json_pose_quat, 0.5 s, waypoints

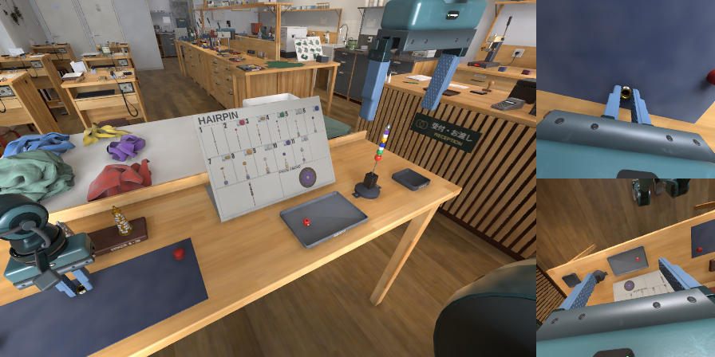R 348 -332 371, 0 0 -100, 0 100 0, 110. L 487 249 15, 1 1 -100, -15 99 0, 18. Base. Camera 111 -32 476, 76 -29 -59, -36 -93 0
{"right": {"position": [0.348, -0.332, 0.371], "rotation": [0.000, 0.000, 1.000, 0.000], "gripper": 0.110}, "left": {"position": [0.487, 0.249, 0.015], "rotation": [0.005, -0.077, 0.997, 0.003], "gripper": 0.018}, "base": [0.000, 0.000, 0.000]}

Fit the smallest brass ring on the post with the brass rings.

{"left": {"position": [0.493, 0.245, 0.044], "rotation": [0.000, -0.075, 0.997, 0.003], "gripper": 0.010}}
